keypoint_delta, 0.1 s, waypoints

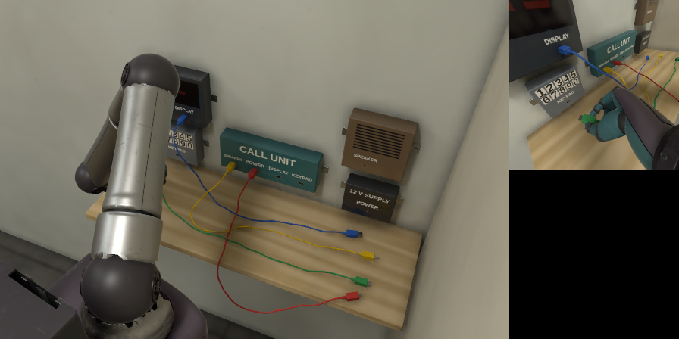R -262 893 964, -6 72 69, 100 -1 9, 4, tips 17 33 124, 16 59 126, 7 44 63, -10 43 56, -22 42 51. Base. Camera 990, 1 67 74, 100 -1 0

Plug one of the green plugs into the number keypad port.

R485518562578501498567501481t501507498i501492497m500500501r500500501l501500501 B500500500
